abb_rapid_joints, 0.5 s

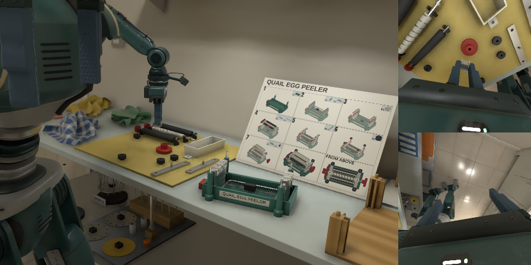R joints 12 116 13 117 -55 99 -150, 303 -373 1243, 0 0 -100, 0 -100 0, 110. L joints 54 126 -89 125 90 -54 8, 161 519 966, 0 2 -100, 14 -99 -2, 19. Torso joints 476. Base. Camera 481 -707 1304, -14 95 -28, 99 16 4
T_ROB_R: MoveAbsJ [11.8,116.0,13.1,116.9,-55.4,99.3,-149.9], vmax, fine, tool0;
T_ROB_R: g_MoveTo 110.0;
T_ROB_L: MoveAbsJ [53.7,125.7,-89.2,125.0,89.9,-54.3,8.1], vmax, fine, tool0;
T_ROB_L: g_MoveTo 18.9;
Set_torso [475.6];
Set_base [0.0,0.0,0.0];

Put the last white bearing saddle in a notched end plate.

T_ROB_R: MoveAbsJ [11.7,116.1,13.2,116.8,-55.2,99.4,-149.9], vmax, fine, tool0;
T_ROB_L: MoveAbsJ [54.2,107.7,-72.4,128.3,87.5,-70.4,3.4], vmax, fine, tool0;
T_ROB_L: g_MoveTo 0.0;
Set_torso [474.8];
Set_base [0.2,0.0,0.0];
